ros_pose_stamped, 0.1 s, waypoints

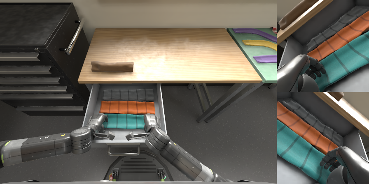R 316 -43 666, 5 5 -100, 100 0 5, 42, tips 15 18 125, 21 75 125, 4 75 126, -13 76 122, -28 77 109. L 317 183 667, 5 -5 -100, -100 0 -5, 42, tips 14 -19 124, 21 -75 125, 4 -76 125, -13 -76 122, -27 -78 109. Base. Head 0 52. Camera 104 1 1323, 55 0 -83, 0 -100 0
right_pose: {position: {x: 0.3162, y: -0.0427, z: 0.6665}, orientation: {x: -0.705, y: -0.708, z: -0.036, w: 0.001}}
right_gripper: {position: 0.0420}
right_thumb: {thumb_x: 0.0147, thumb_y: 0.0181, thumb_z: 0.1245}
right_index: {index_x: 0.0211, index_y: 0.0751, index_z: 0.1254}
right_middle: {middle_x: 0.0041, middle_y: 0.0751, middle_z: 0.1257}
right_ring: {ring_x: -0.0129, ring_y: 0.0755, ring_z: 0.1217}
right_little: {little_x: -0.0279, little_y: 0.0772, little_z: 0.1093}
left_pose: {position: {x: 0.3173, y: 0.1831, z: 0.6668}, orientation: {x: -0.707, y: 0.706, z: -0.038, w: 0.000}}
left_gripper: {position: 0.0418}
left_thumb: {thumb_x: 0.0144, thumb_y: -0.0187, thumb_z: 0.1243}
left_index: {index_x: 0.0209, index_y: -0.0754, index_z: 0.1254}
left_middle: {middle_x: 0.0035, middle_y: -0.0756, middle_z: 0.1252}
left_ring: {ring_x: -0.0130, ring_y: -0.0761, ring_z: 0.1217}
left_little: {little_x: -0.0274, little_y: -0.0778, little_z: 0.1091}
base: {forward: 0.0000, left: 0.0000, turn_left: 0.000}
head: {pan: 0.000, tilt: 0.907}

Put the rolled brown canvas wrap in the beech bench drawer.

right_pose: {position: {x: 0.3160, y: -0.0427, z: 0.6666}, orientation: {x: -0.705, y: -0.708, z: -0.039, w: -0.002}}
right_gripper: {position: 0.0457}
right_thumb: {thumb_x: 0.0147, thumb_y: 0.0161, thumb_z: 0.1245}
right_index: {index_x: 0.0211, index_y: 0.0771, index_z: 0.1254}
right_middle: {middle_x: 0.0041, middle_y: 0.0771, middle_z: 0.1257}
right_ring: {ring_x: -0.0129, ring_y: 0.0775, ring_z: 0.1217}
right_little: {little_x: -0.0279, little_y: 0.0797, little_z: 0.1093}
left_pose: {position: {x: 0.3171, y: 0.1829, z: 0.6689}, orientation: {x: -0.707, y: 0.706, z: -0.040, w: 0.004}}
left_gripper: {position: 0.0455}
left_thumb: {thumb_x: 0.0154, thumb_y: -0.0167, thumb_z: 0.1243}
left_index: {index_x: 0.0209, index_y: -0.0774, index_z: 0.1254}
left_middle: {middle_x: 0.0035, middle_y: -0.0776, middle_z: 0.1252}
left_ring: {ring_x: -0.0120, ring_y: -0.0781, ring_z: 0.1217}
left_little: {little_x: -0.0274, little_y: -0.0798, little_z: 0.1091}
base: {forward: 0.0000, left: -0.0004, turn_left: 0.000}
head: {pan: -0.002, tilt: 0.906}
